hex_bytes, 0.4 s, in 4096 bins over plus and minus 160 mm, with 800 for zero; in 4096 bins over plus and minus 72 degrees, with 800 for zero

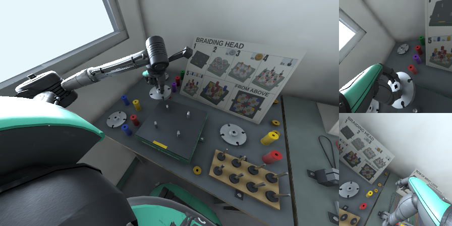R 365 143 114, 0 100 0, 51 0 86, 96, tips 15 -12 123, 21 106 124, 4 106 125, -13 107 122, -28 104 102. L -67 324 410, 0 100 0, 38 0 -92, 21, tips 15 -29 124, 25 -63 125, 7 -67 126, -10 -42 56, -22 -41 51. Base. Head 31 43. Camera 463, -6 77 63, 100 8 0

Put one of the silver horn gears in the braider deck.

800800800800800800000800800800800800800800800800800800800800800800839A7085E7FD7FF812EE8800800800800800800800800800800800800800800800800800800800800
